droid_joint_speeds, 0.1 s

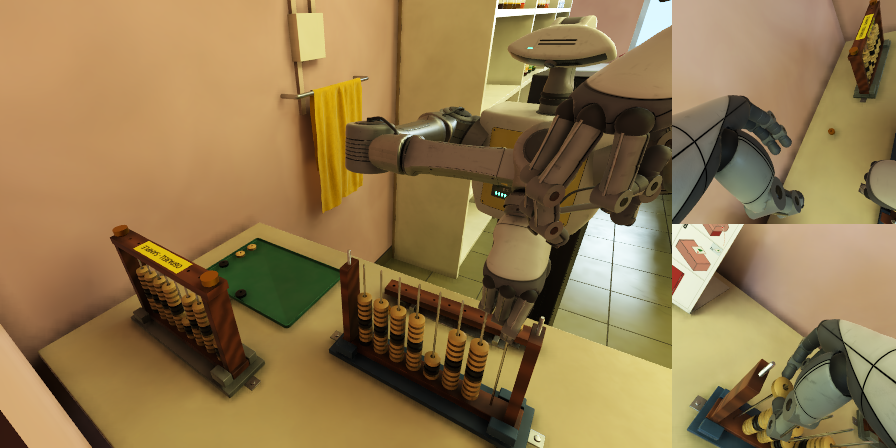R joints 97 21 -70 100 61 -91 88, 615 160 206, 0 0 -100, 99 17 0, 13, tips 16 30 122, 18 71 123, 7 48 69, -11 46 62. L joints 97 58 -47 84 91 -91 21, 702 212 433, 0 0 -100, -87 50 0, 54, tips 13 -16 134, 26 -86 135, 6 -86 135, -11 -44 71. Torso joints 591. Base. Camera 1015 250 577, -59 -64 -49, -71 70 -6

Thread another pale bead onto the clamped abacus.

[0.02, 0.02, 0.02, -0.02, 0.03, 0.00, -0.04, 0.84, -0.010, -0.022, 0.000, -0.010, 0.022, 0.000, 0.000, 0.000, 0.000, 0.000, 0.000, 0.000, 0.00, 0.00, 0.00, 0.00, 0.00, 0.00, 0.00, 0.48, 0.000, 0.000, 0.000, 0.000, 0.000, 0.000, 0.000, 0.000, 0.000, 0.000, 0.000, 0.000, 0.001, 0.000, 0.000, 0.00]
